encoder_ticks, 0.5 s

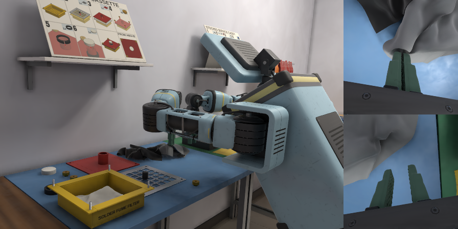R joints 127 26 -89 89 -87 94 -117, 559 -113 68, 0 -1 -100, -1 -100 1, 24. L joints 125 12 -83 77 90 -97 65, 569 31 82, 0 -1 -100, 1 -100 1, 2. Torso joints 306. Base. Camera -293 997 410, 66 -74 -15, -74 -67 4
3492,2342,1041,3056,1054,3113,721,24,3466,2189,1107,2922,3068,939,2788,2,306,0,0,2048

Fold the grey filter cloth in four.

3482,2330,1036,3041,1045,3104,716,24,3466,2189,1107,2922,3068,939,2788,0,306,0,0,2048
